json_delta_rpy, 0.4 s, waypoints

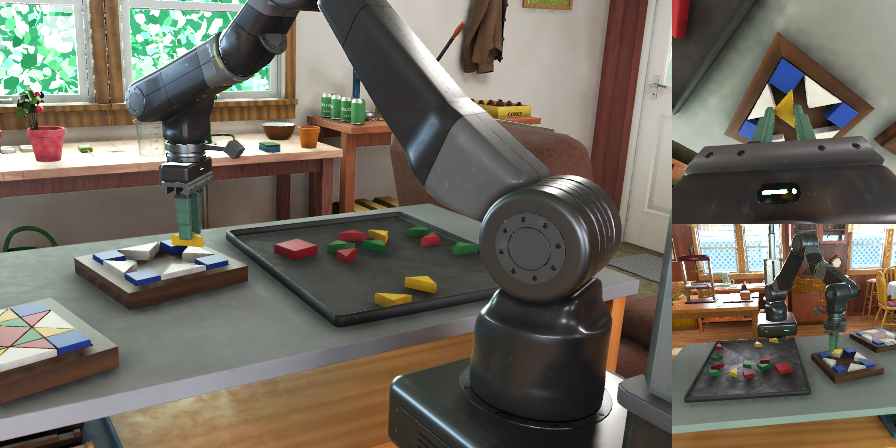R 677 203 947, -1 -1 -100, -77 64 0, 28. Base. Camera -445 547 1278, 84 -47 -26, -48 -87 2

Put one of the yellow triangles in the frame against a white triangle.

{"arm": {"position": {"x": 30.1, "y": 82.6, "z": -3.8}, "rotation": {"roll": 0.3, "pitch": -0.5, "yaw": 3.8}, "grip": 0.21}}
